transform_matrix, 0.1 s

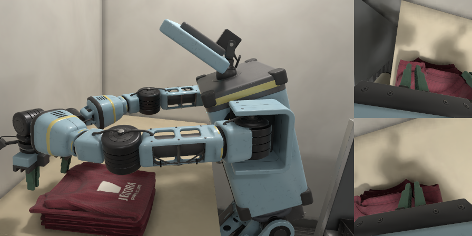R 666 10 80, 20 -1 -98, -6 -100 0, 9. L 681 200 129, 6 0 -100, -5 -100 0, 10. Base. Camera 261 904 617, -1 -95 -31, -100 -2 9
right matrix: 0.979 -0.060 0.197 0.666 -0.059 -0.998 -0.014 0.010 0.198 0.002 -0.980 0.080; gripper: 0.009
left matrix: 0.997 -0.054 0.056 0.681 -0.054 -0.999 -0.001 0.200 0.056 -0.002 -0.998 0.129; gripper: 0.010
base: 0.000 0.000 0.000

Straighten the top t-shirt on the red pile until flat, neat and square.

right matrix: 0.979 -0.061 0.196 0.671 -0.060 -0.998 -0.012 0.010 0.197 0.000 -0.980 0.084
left matrix: 0.997 -0.054 0.056 0.680 -0.054 -0.999 -0.001 0.201 0.056 -0.002 -0.998 0.130
